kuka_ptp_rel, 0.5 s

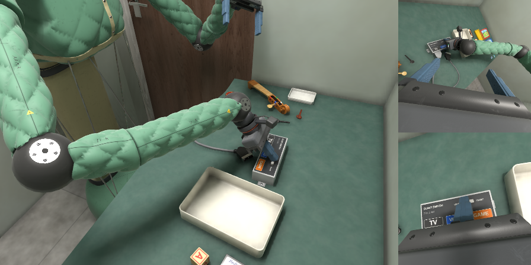R joints 59 32 -88 98 24 -66 -104, 836 -53 64, 62 4 -79, 6 -100 0, 0. L joints 23 27 -10 131 -111 93 17, 643 136 383, 30 -72 -63, -62 -65 44, 110. Torso joints 790. Camera 948 -657 725, -39 62 -68, 88 48 -7

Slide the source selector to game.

R: PTP_REL {A1 0.79, A2 0.19, A3 0.37, A4 1.46, A5 0.34, A6 -1.81, A7 0.24}
R: GRIP(25.0)
L: PTP_REL {A1 -0.01, A2 0.01, A3 0.01, A4 0.06, A5 0.00, A6 0.00, A7 0.02}
